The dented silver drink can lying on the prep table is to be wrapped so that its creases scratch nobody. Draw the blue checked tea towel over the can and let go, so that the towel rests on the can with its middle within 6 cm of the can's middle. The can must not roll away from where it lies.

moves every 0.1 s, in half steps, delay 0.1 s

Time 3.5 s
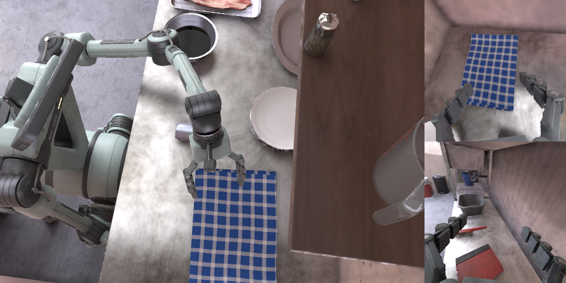C570 R518840306546530583585510449116e420845297 L518743307516585450404502474104e481737405

L520562452504500505500
L516546462503500503500
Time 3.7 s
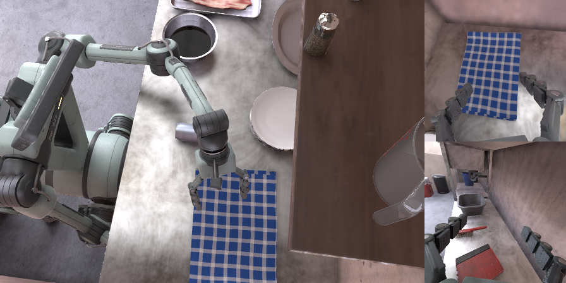C570 R518840306546530583585510449116e420845297 L520750301513587453403501474104e480739398

L509528479
L503512492
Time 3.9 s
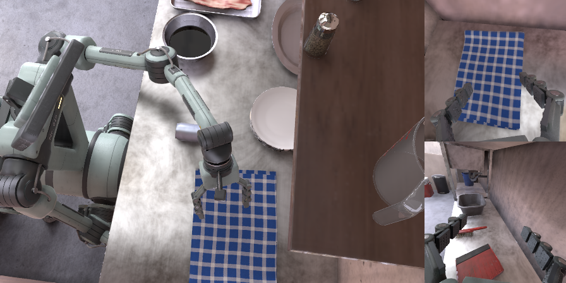C570 R518840306546530583585510449116e420845297 L521754298513588454403500474104e480741394

hold
hold
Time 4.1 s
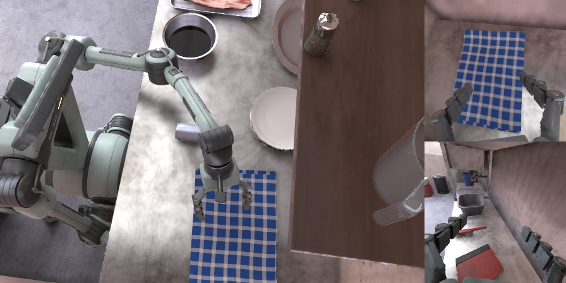C570 R518840306546530583585510449116e420845297 L522755297513588453403500474104e480741393

L509514490
L518532480
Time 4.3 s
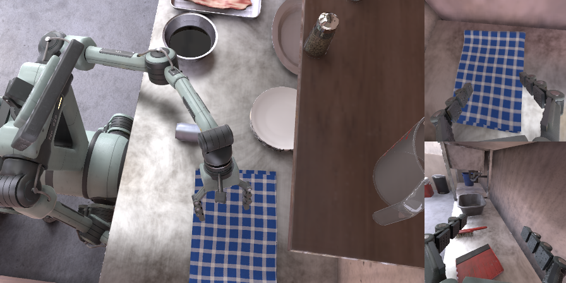C570 R518840306546530583585510449116e420845297 L522755297513587453403500474104e480741393

L522546474
L524548474
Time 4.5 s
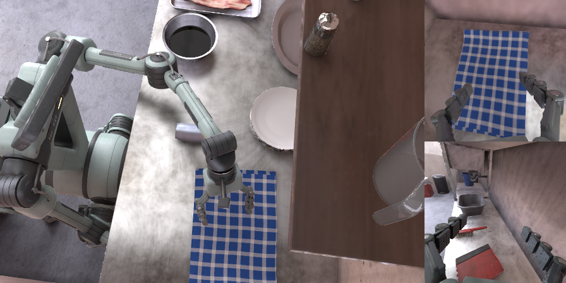C570 R518840306546530583585510449116e420845297 L524760294512588453403500474104e479743391

L521544477
L515540484
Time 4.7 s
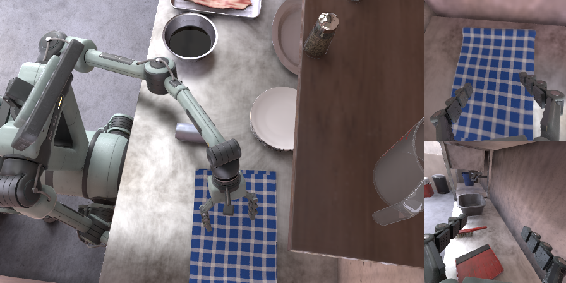C570 R518840306546530583585510449116e420845297 L527765291512588453403500474104e479745388

L510534492
L504532494
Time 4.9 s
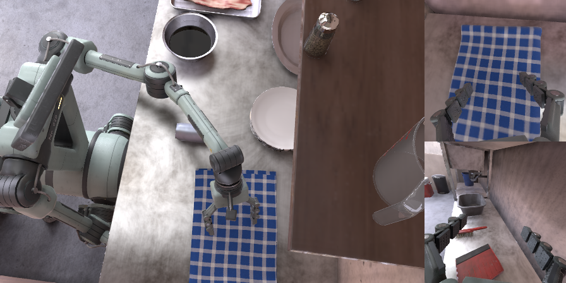C570 R518840306546530583585510449116e420845297 L528770290512588453403500475104e478747386

L503532497
L502530499
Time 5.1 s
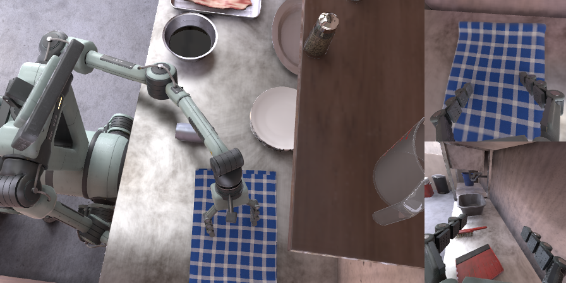C570 R518840306546530583585510449116e420845297 L529773289513587453403500474104e479749386

L503518501
hold
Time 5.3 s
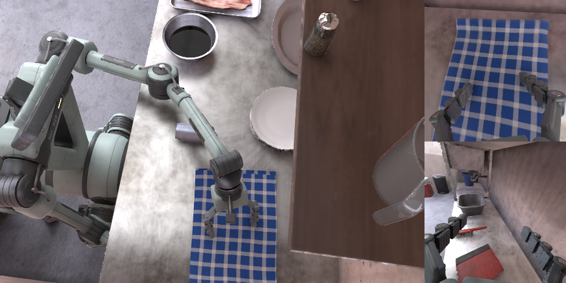C570 R518840306546530583585510449116e420845297 L529775289513587453403500474105e480751387

hold
hold
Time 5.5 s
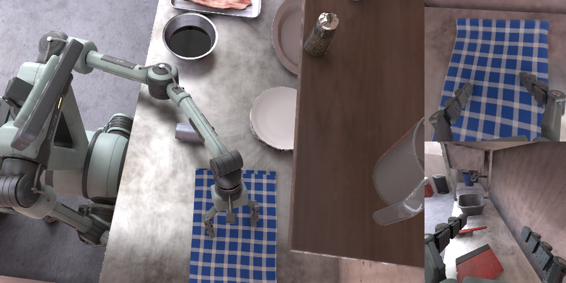C570 R518840306546530583585510449116e420845297 L529775289513587453403500474105e480751387

L500510500501500502490
L500510500503498501490
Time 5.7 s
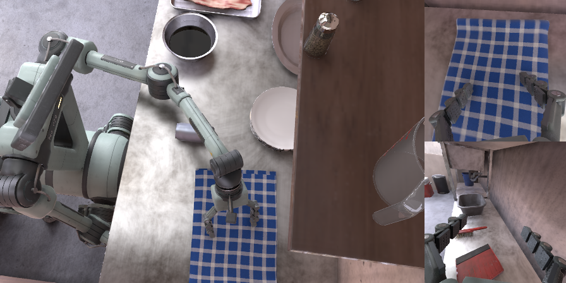C570 R518840306546530583585510449116e420845297 L529775289513587453403500474105e480751387

L501508502502498499490
L501506502
